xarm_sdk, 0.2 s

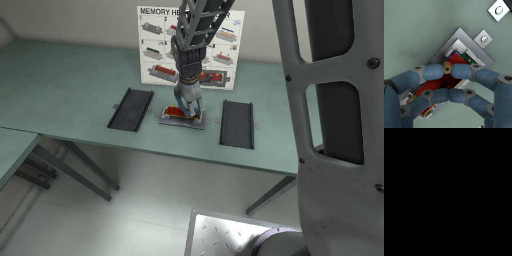R 708 289 40, 0 0 -100, -73 -68 0, 7, tips 19 -12 131, 18 11 131, -18 6 130, -18 -6 130. Camera 272 203 546, 58 10 -81, 17 -98 0
arm.set_servo_cartesian([707.9, 289.1, 40.4, 179.9, 0.0, -46.8])
arm.set_gripper_position(48)
arm.move_thumb(18.5, -11.9, 130.6)
arm.move_index(18.4, 11.3, 130.6)
arm.move_middle(-18.4, 5.8, 130.3)
arm.move_ring(-18.4, -5.6, 130.4)

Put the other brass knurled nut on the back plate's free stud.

arm.set_servo_cartesian([707.1, 288.0, 40.4, 179.9, 0.0, -42.8])
arm.set_gripper_position(0)
arm.move_thumb(18.5, -10.9, 129.6)
arm.move_index(18.4, 8.2, 129.6)
arm.move_middle(-18.4, 3.8, 129.3)
arm.move_ring(-18.4, -2.6, 129.4)
